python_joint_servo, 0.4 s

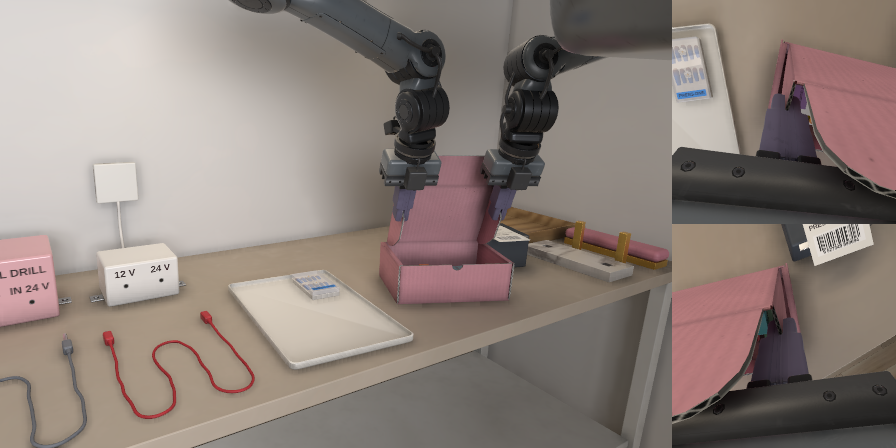R joints 82 26 -107 107 -71 -35 0, 474 -112 159, 37 -5 -93, -18 -98 -1, 2. L joints 83 24 -108 102 -62 -31 -23, 502 77 159, 38 -5 -93, -12 -99 1, 2. Torso joints 671. Base. Camera -339 464 380, 92 -29 -26, -29 -96 3
right.servo_j([1.430, 0.454, -1.866, 1.860, -1.247, -0.605, 0.000])
right.gripper.move(0.002)
left.servo_j([1.456, 0.424, -1.889, 1.773, -1.074, -0.534, -0.408])
left.gripper.move(0.002)
torso.move(0.671)
base.move(0.000, 0.000, 0.000)

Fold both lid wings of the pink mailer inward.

right.servo_j([1.309, 0.310, -2.046, 1.904, -1.345, -1.147, 0.380])
right.gripper.move(0.018)
left.servo_j([1.394, 0.466, -2.163, 1.940, -0.535, -1.057, -0.567])
left.gripper.move(0.001)
